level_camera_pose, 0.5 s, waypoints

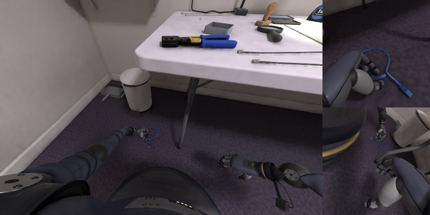R 343 607 112, 0 100 0, -83 0 56, 75, tips 15 2 124, 21 92 125, 4 92 125, -12 93 122, -28 94 108. L -116 849 412, 42 87 -27, -53 0 -85, 9, tips 15 -29 124, 15 -63 126, 6 -44 74, -10 -40 66, -22 -39 60. Base. Head 9 49. Camera 864, 0 75 66, 100 0 0
R586652278500600500417500556075t500500500i500500500m500500500r500500500l500500500 L471712353542587473447500415009t500500500i500500500m500500500r500500500l500500500 B500500500 E500500

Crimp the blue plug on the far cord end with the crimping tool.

Rt500499500 L471713353542587473447500415000t500493500i501511500m500500499r500500499l500499499
